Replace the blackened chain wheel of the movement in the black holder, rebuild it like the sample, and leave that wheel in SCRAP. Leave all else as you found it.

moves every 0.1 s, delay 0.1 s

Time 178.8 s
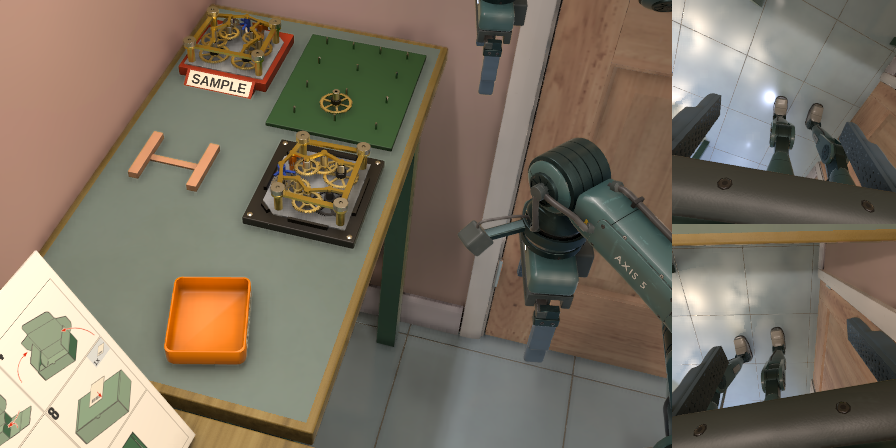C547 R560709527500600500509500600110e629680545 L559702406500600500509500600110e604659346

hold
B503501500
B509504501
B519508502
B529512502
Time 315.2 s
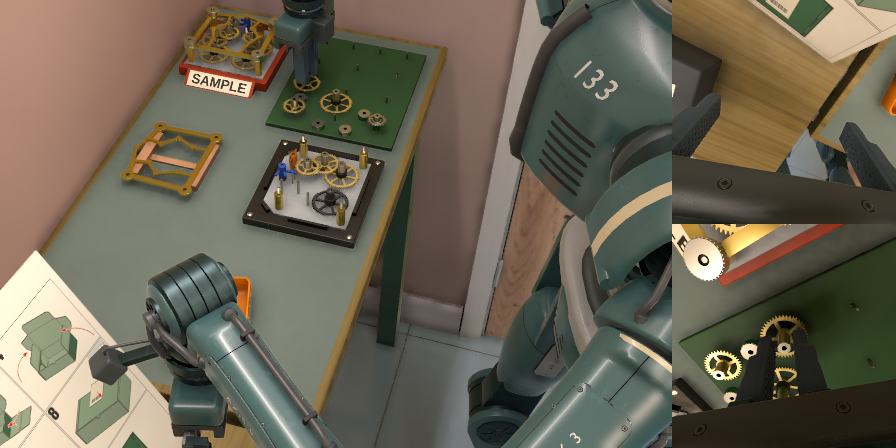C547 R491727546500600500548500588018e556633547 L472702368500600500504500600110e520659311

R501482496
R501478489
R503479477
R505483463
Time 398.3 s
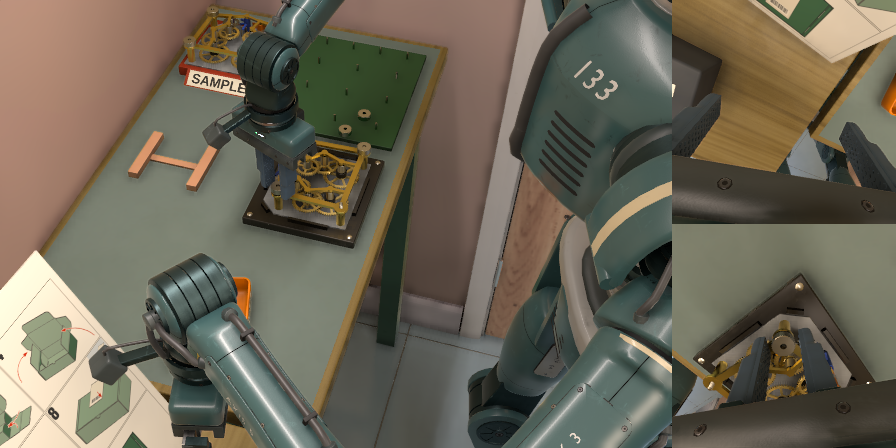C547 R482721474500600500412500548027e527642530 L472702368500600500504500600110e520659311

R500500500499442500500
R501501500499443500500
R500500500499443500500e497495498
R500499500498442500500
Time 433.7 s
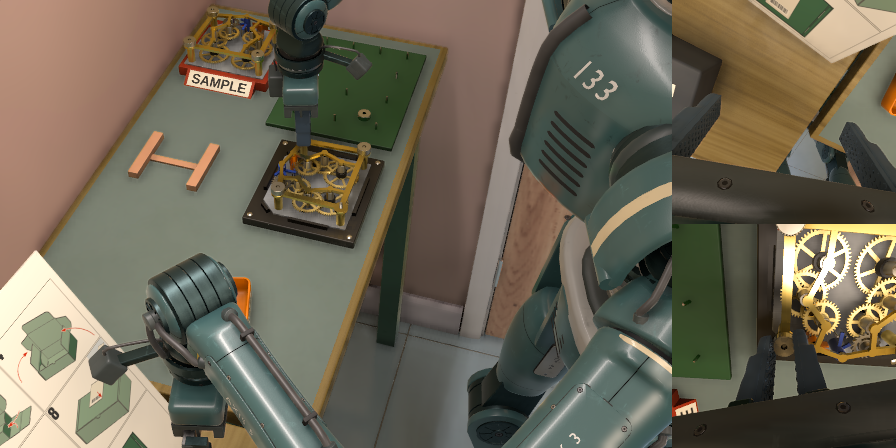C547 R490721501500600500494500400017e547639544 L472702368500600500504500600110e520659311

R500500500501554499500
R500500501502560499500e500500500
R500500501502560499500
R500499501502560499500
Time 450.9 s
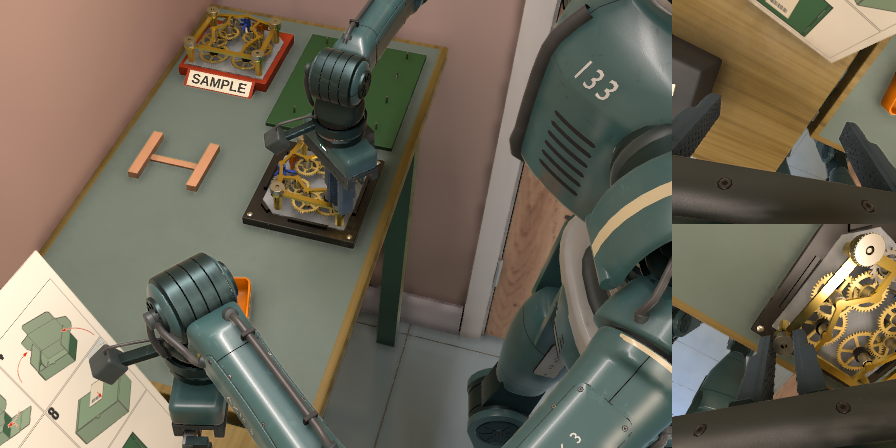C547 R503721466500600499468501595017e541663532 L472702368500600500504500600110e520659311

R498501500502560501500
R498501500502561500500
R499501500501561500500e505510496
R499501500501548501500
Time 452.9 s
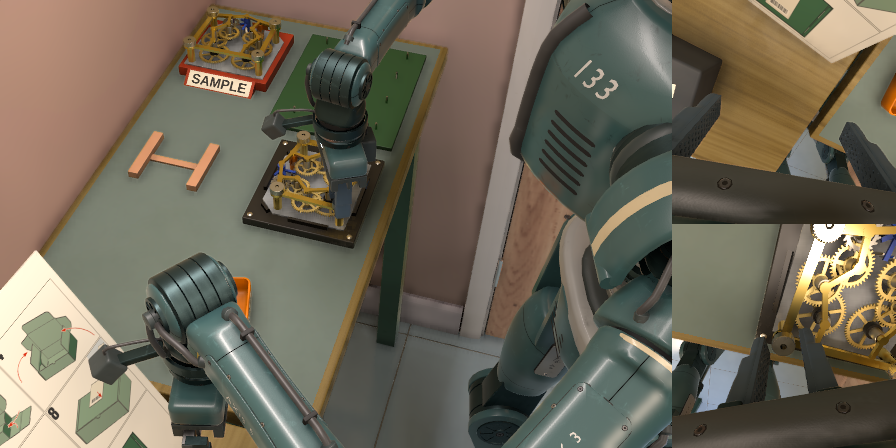C547 R503721466500600500469500595028e541662532 L472702368500600500504500600110e520659311

R500500501499443500500
R500500500498442500500
R500499500498442500500
R500499500499442500500e493489501
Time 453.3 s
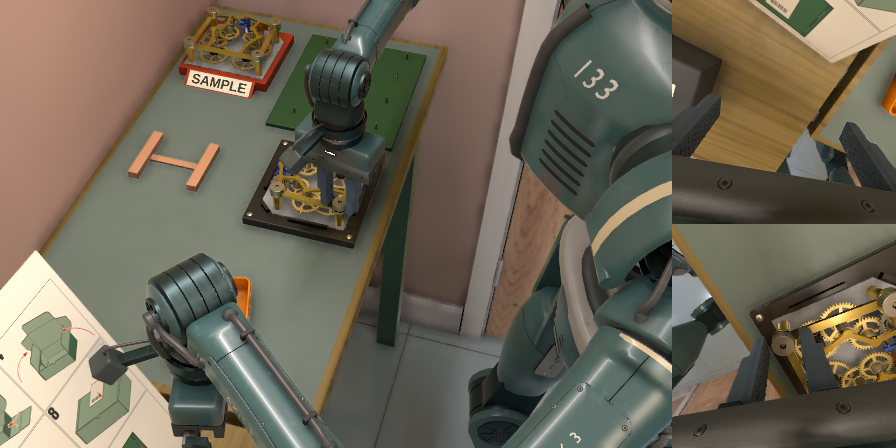C547 R503721466500600499404500529028e539658533 L472702368500600500504500600110e520659311

R500500500499443500500
R500500500499443500500
R501500500499442500500
R501500500499442500500
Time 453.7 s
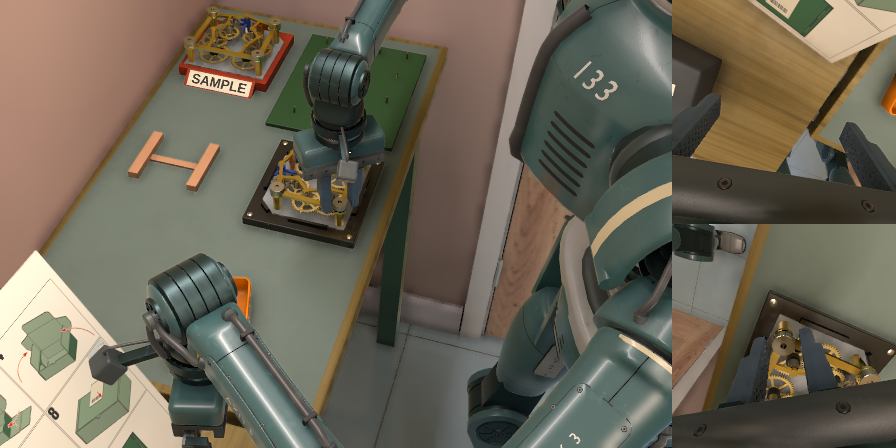C547 R503721466500600500415500447028e536654533 L472702368500600500504500600110e520659311

R500500500499443499500
R499500500499443499500e494490500
R500500500499442500500
R500500500498442500500
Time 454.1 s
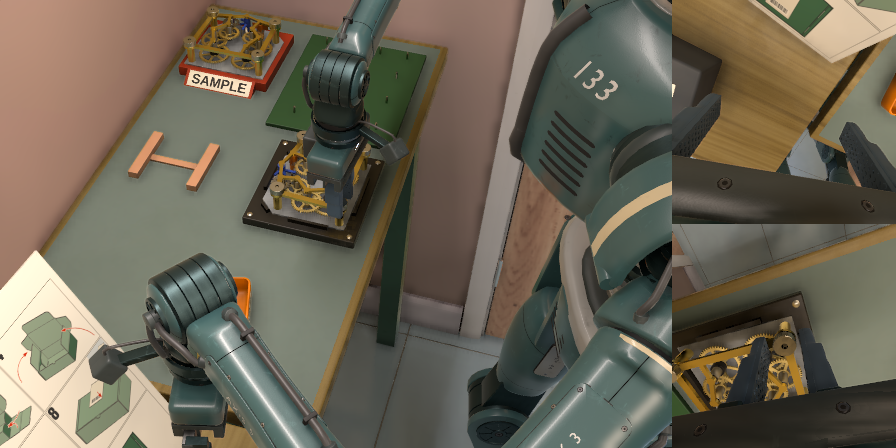C547 R503721466501600500484501401028e534651533 L472702368500600500504500600110e520659311

R501500500498442500500
R500500501499446500471
R500500500499466500500
hold
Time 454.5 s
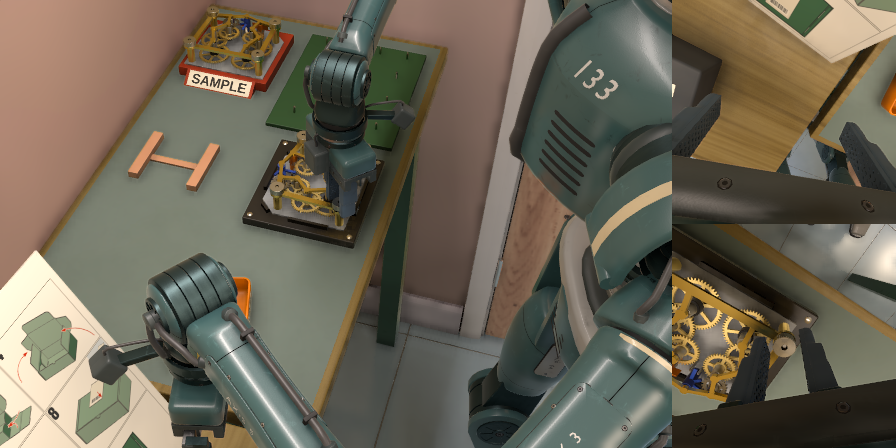C547 R503721466500600500560500420023e533648533 L472702368500600500504500600110e520659311

hold
R500500500500504500500
R500500500501525500500
R500500500501547500500
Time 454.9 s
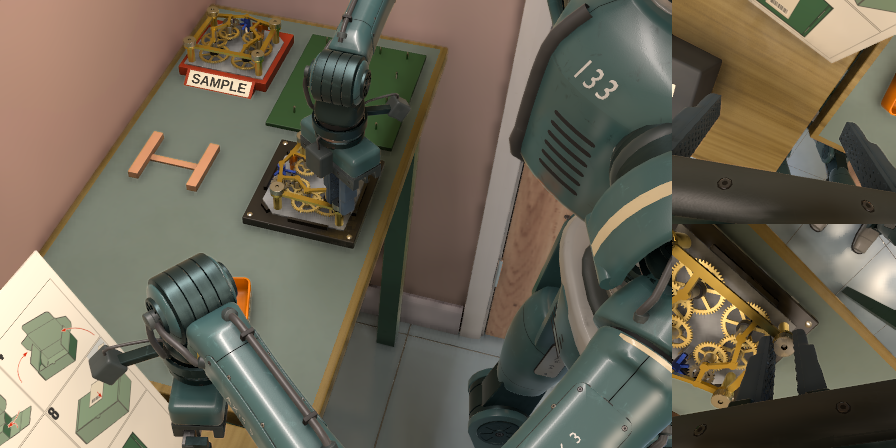C547 R503721466500600500562500421017e533648533 L472702368500600500504500600110e520659311

R500500500502558500500e502505500
R500500501502560500500
R500500501502560500500
R500500501502560500500
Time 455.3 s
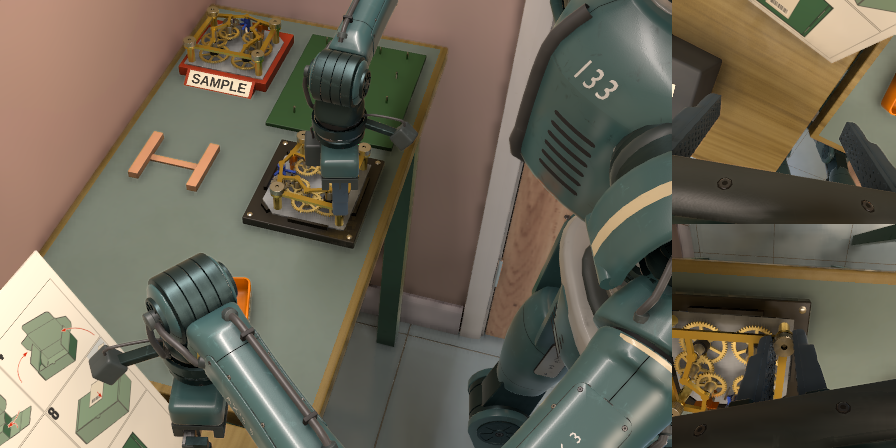C547 R503721465500600499477499403017e535652533 L472702368500600500504500600110e520659311

R499500501503560500500
R500500501503560500500
R500500501502560500500
R500500501502560499500
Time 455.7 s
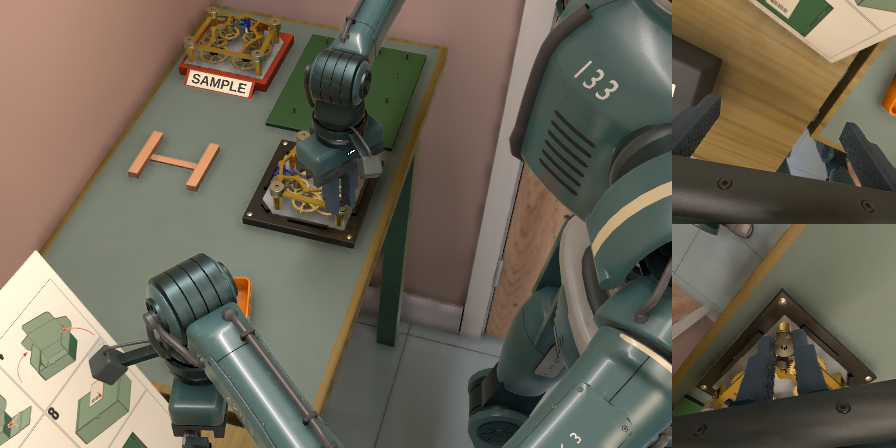C547 R503721465500600499410499456017e537656533 L472702368500600500504500600110e520659311

R500499501502561499500
R500499501502561500500e503506499
R500499501502560500500
R500499501502560500500
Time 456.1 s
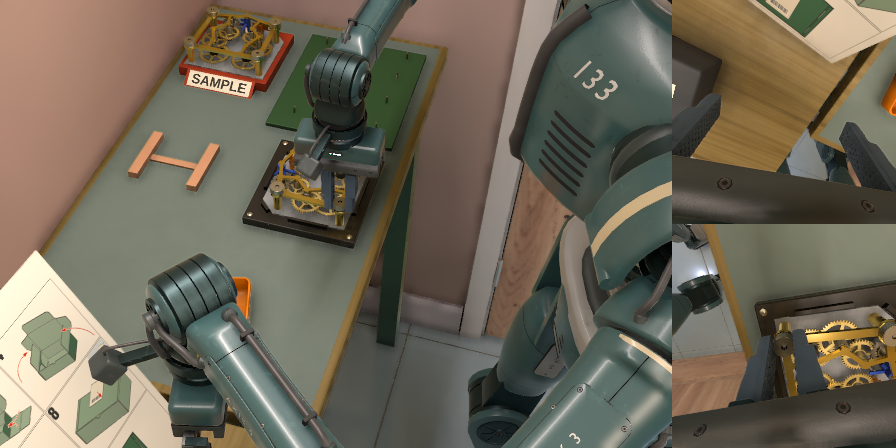C547 R503721465500600499410500543017e539659532 L472702368500600500504500600110e520659311

R500499501501560500500
R500499501501560500500
R500499500502560500500
R499499500502560500500
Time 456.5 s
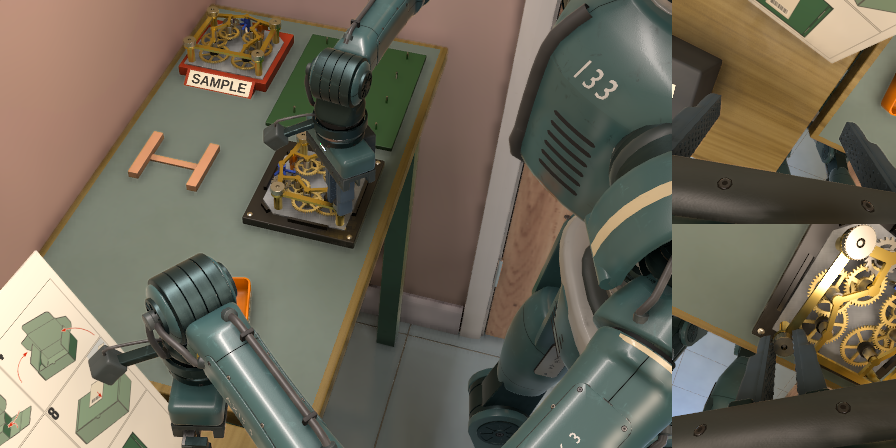C547 R503721466500600499477501597017e542664531 L472702368500600500504500600110e520659311

R499499500501560500500e503508496
R499499500501560500500
R499499500502560500500
R500499500502556500500
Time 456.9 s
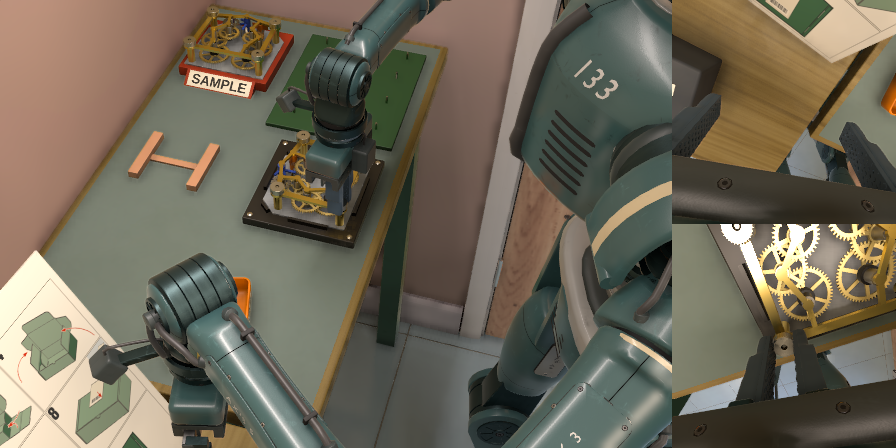C547 R503721466500600499561501579017e544668530 L472702368500600500504500600110e520659311

R500499499501536500500
hold
hold
hold
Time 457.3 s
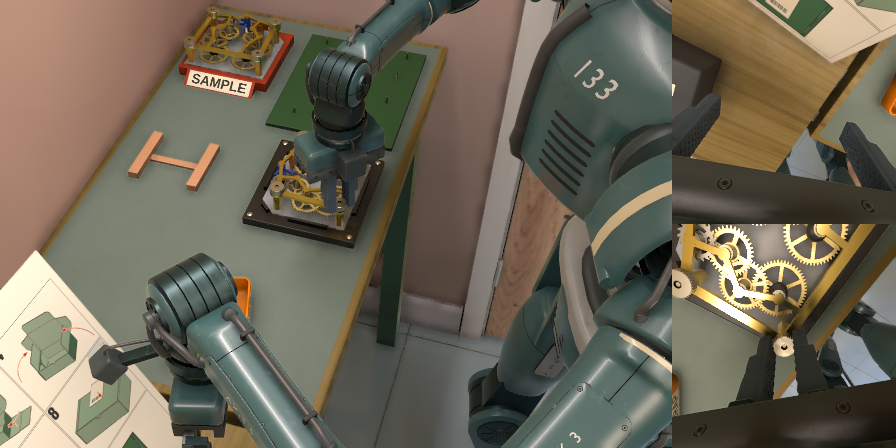C547 R503721466500600500589500546017e545670529 L472702368500600500504500600110e520659311

R500499500501500500510
hold
hold
hold
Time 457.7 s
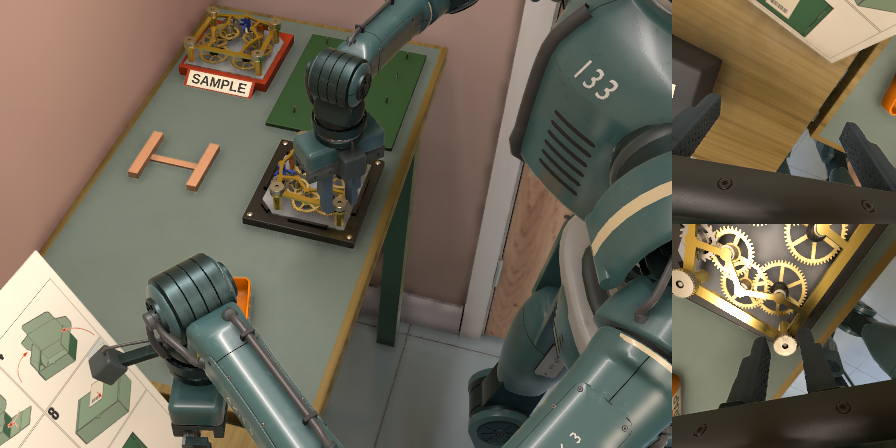C547 R503721466500600500589500546027e545670529 L472702368500600500504500600110e520659311

R500501500500487500500
R500500500499464500500
R500500500499448500500
R501500500499443499500
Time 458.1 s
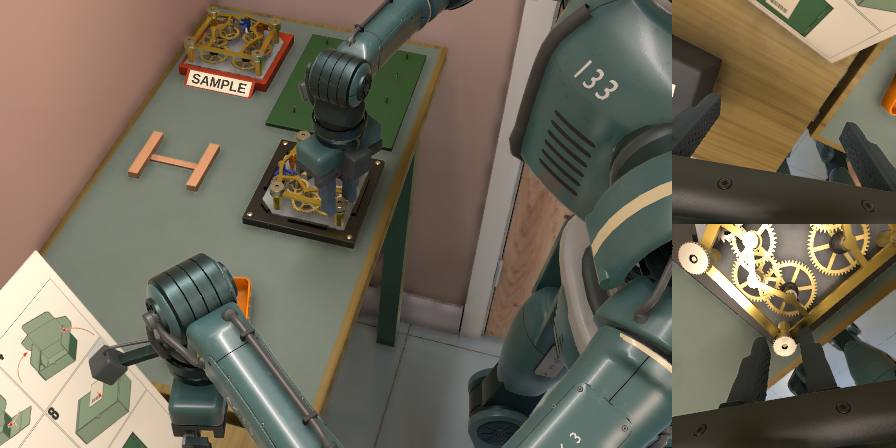C547 R503721466499600500560500580027e544668530 L472702368500600500504500600110e520659311

R500500500499443499500e492486505
R500500500499443500500
R500500500499442500500
R501500500499442499500
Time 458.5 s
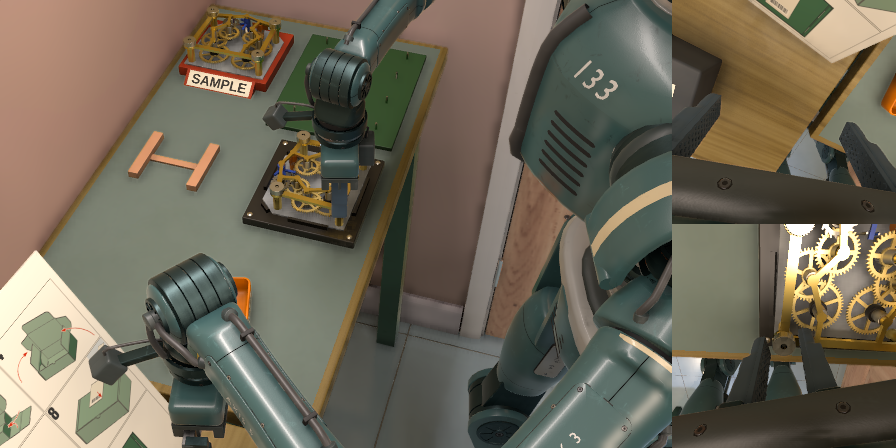C547 R503721466499600500479500598027e541663532 L472702368500600500504500600110e520659311

R500500500499442499500
R500500500499443500500
R500500500498443500500
R501500500499442499500e494489502
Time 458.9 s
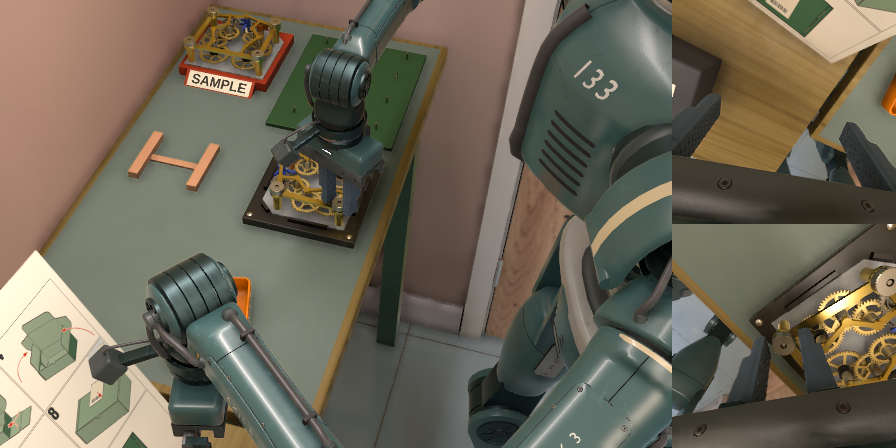C547 R503721466500600499412500548027e539659532 L472702368500600500504500600110e520659311

R501500500499442500500
R500500500499442500500
R500500500499443500500
R500500500499443499500
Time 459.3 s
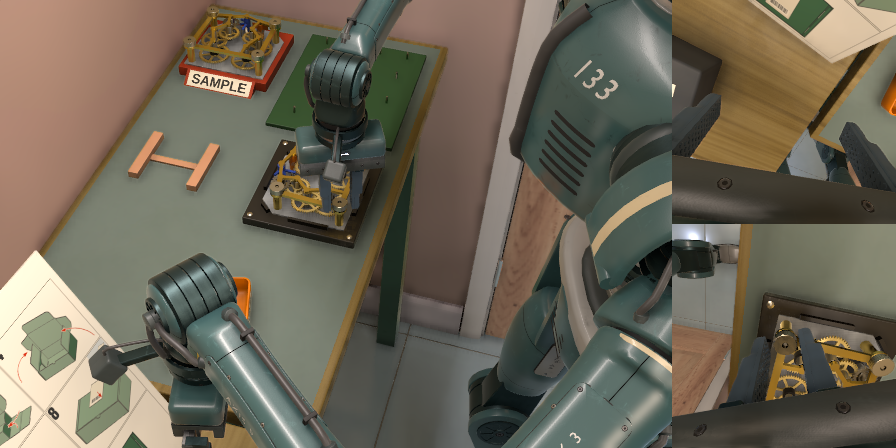C547 R504721466500600500403500475027e537656533 L472702368500600500504500600110e520659311

R500500500499442499500
R500500500498442500500e495489501
R500500500498442500500
R500500501499443500500
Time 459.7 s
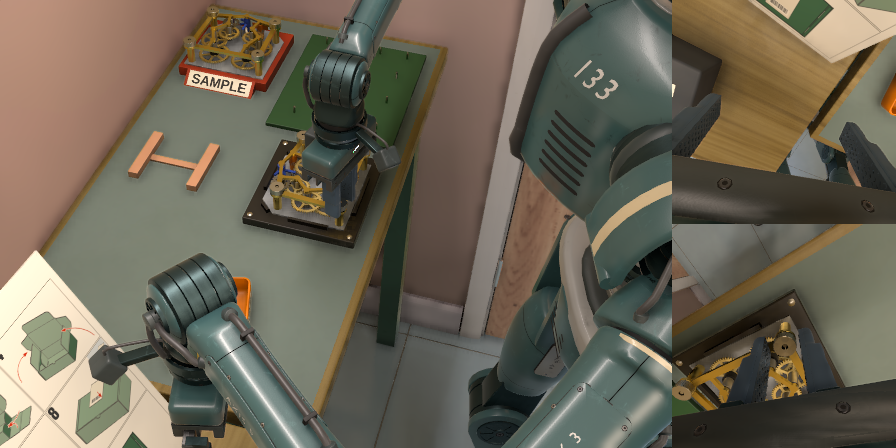C547 R503721466500600500465500406027e535651533 L472702368500600500504500600110e520659311

R500500500499443500500
R500500500499442500500
R501500500499455499472
R500500500499478499500
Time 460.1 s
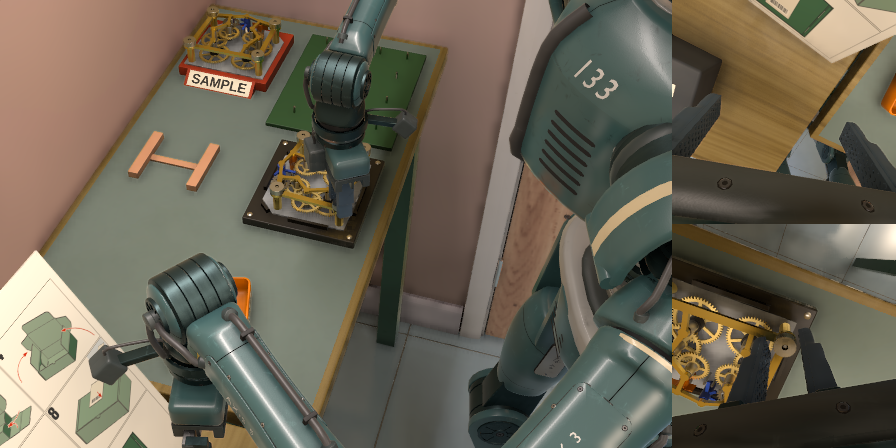C547 R504721466500600501542500409026e533649533 L472702368500600500504500600110e520659311

R500500500
hold
hold
hold
R500500500500513501500
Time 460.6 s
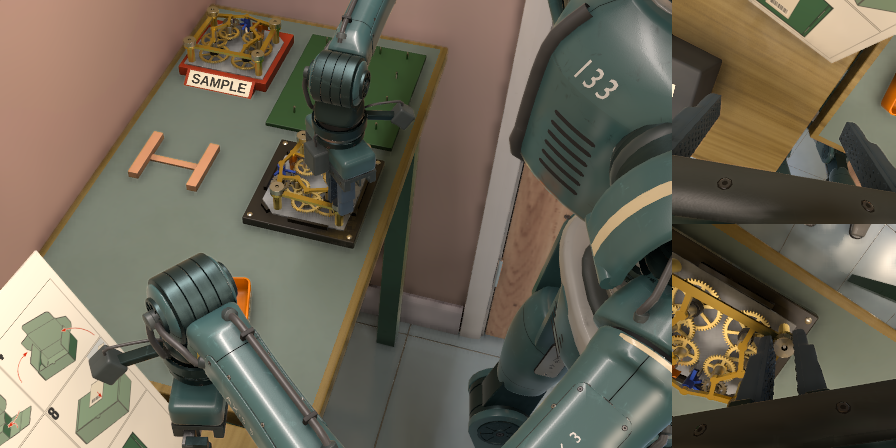C547 R504721466501600500546500411017e533649533 L472702368500600500504500600110e520659311

R500500500501537501500
R500500500501554500500
R499500500502559500500e502505500
R499500501502560500500
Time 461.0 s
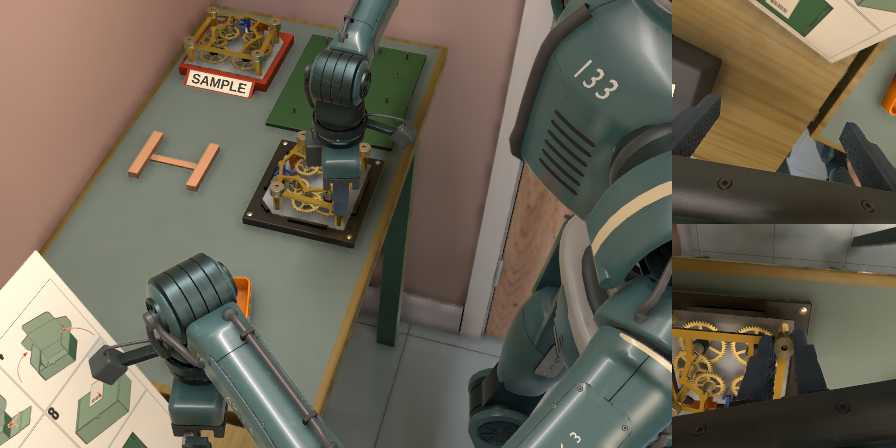C547 R504721465500600499480499402017e535651533 L472702368500600500504500600110e520659311

R499500501502561500500
R499500501503561500500
R500500502503560500500
R500500502502560500500
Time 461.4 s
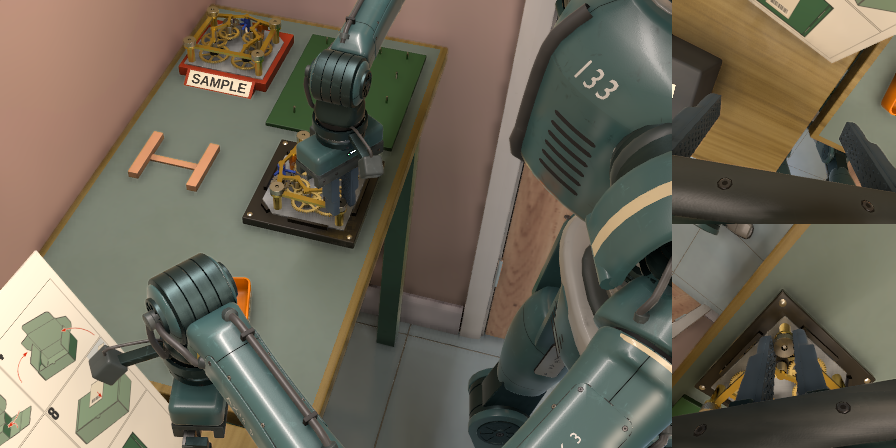C547 R503721465500600499416499445017e536654533 L472702368500600500504500600110e520659311

R500500501502560499500
R500499502502560499500
R500499502502560499500
R500499501502561500500
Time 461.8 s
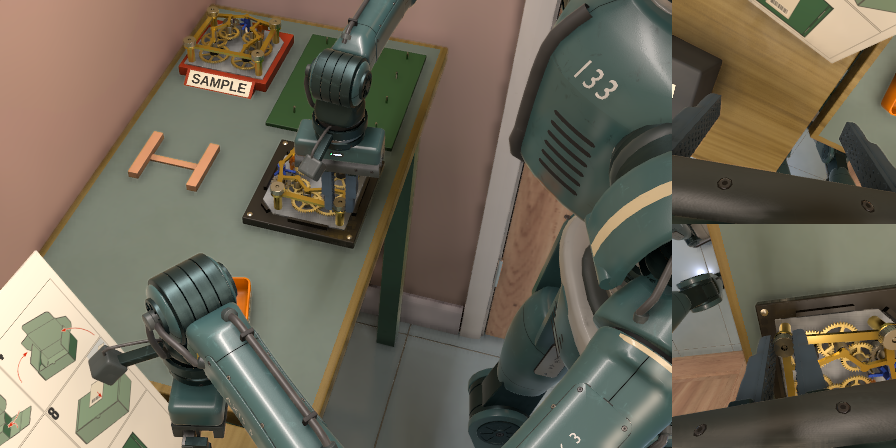C547 R503721465500600499409500541017e539659533 L472702368500600500504500600110e520659311

R500499501502560500500e502507497
R500499501502560500500
R500499501502560500500
R500499500501560500500
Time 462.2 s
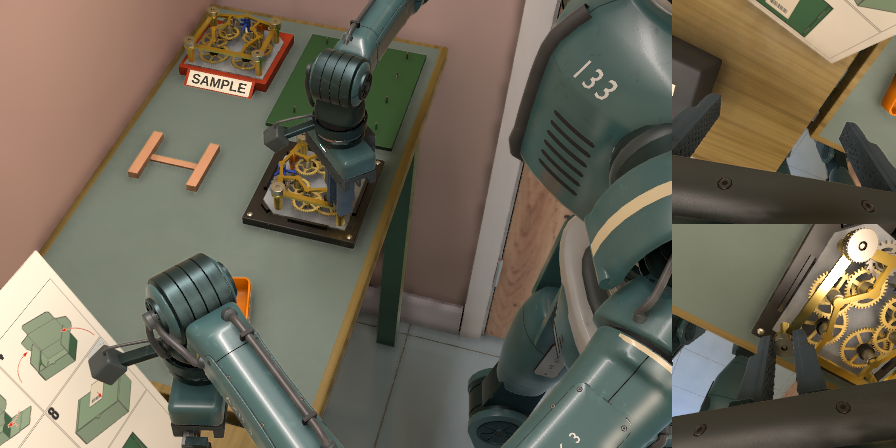C547 R503721466499600500475500597017e541663532 L472702368500600500504500600110e520659311

R500499500501560500500
R500499500501560500500
R500499499502560500500
R500499499502560500500e503510495
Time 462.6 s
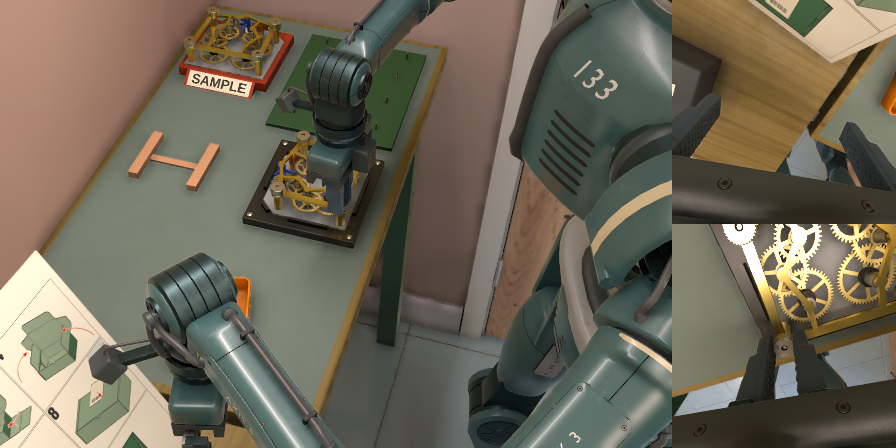C547 R503721466500600500560500580017e544668530 L472702368500600500504500600110e520659311

R500499499501560500500
R500499499501547500500
R500499499501523500500
R499499499500506500500
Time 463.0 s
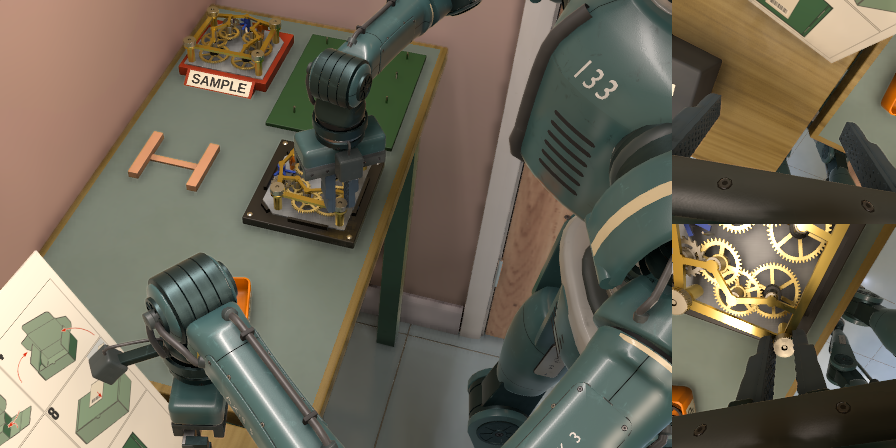C547 R504721466500600500596500528017e546671529 L472702368500600500504500600110e520659311

hold
hold
R499499499500500500510
hold
R500499499500499500500
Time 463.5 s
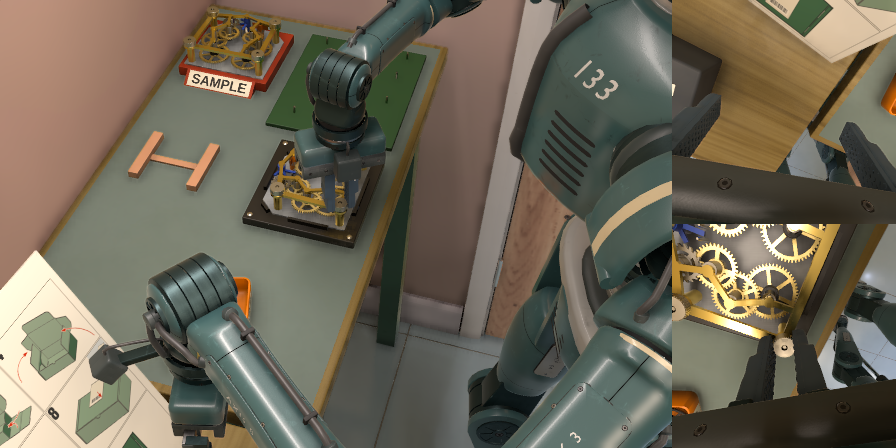C547 R503721466500600500596500527024e546672528 L472702368500600500504500600110e520659311

hold
R500501500500487500500
R500501500499465500500
R500500500499448500500
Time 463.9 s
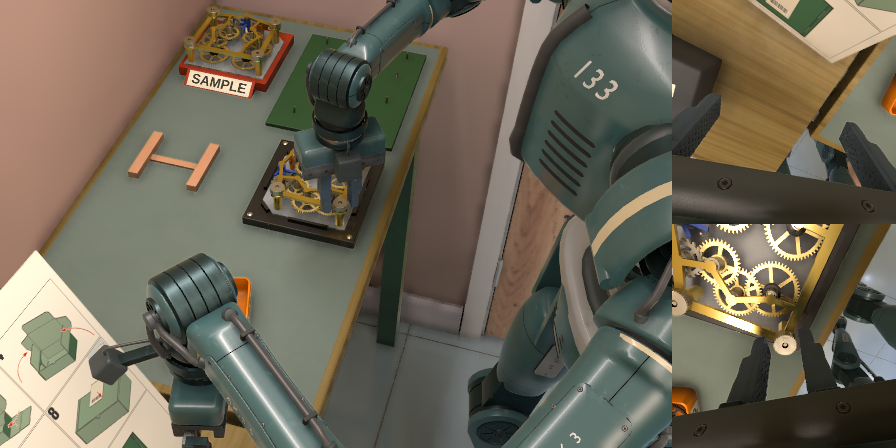C547 R503721465500600500591500541027e545670529 L472702368500600500504500600110e520659311

R501500500499443499500
R501500500499442499500e492486505
R500500500499442500500
R500500500499443500500
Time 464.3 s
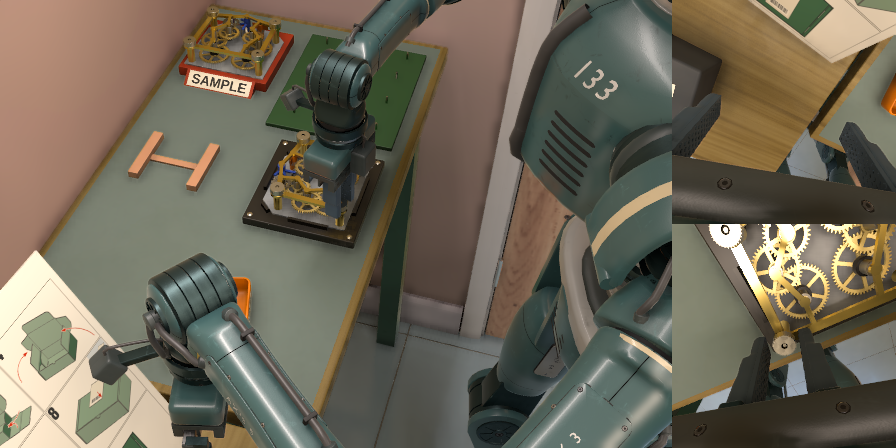C547 R503721466500600500530500595027e542665531 L472703368500600500504500600110e520659311

R501500500499443499500
R500500501499442499500
R500500500499442500500
R500500500499443500500e494488503
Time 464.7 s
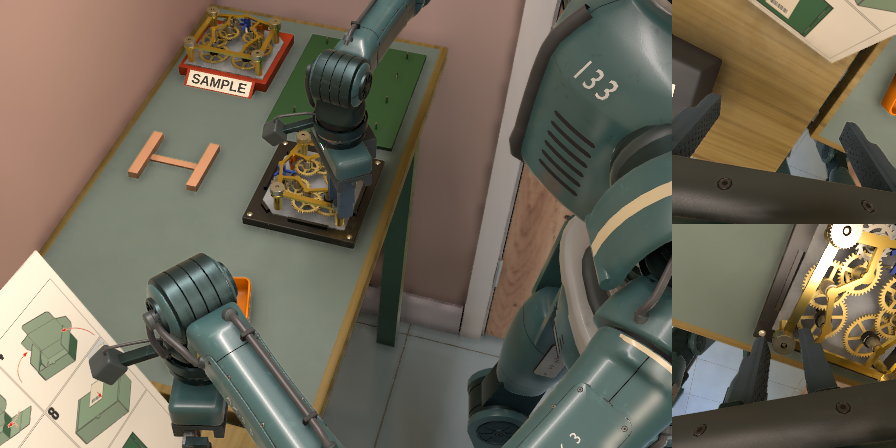C547 R503721466500600500448500585027e540661532 L472702368500600500504500600110e520659311

R500500500499443500500
R500500500499442499500
R501500500499442499500
R501500500499442500500
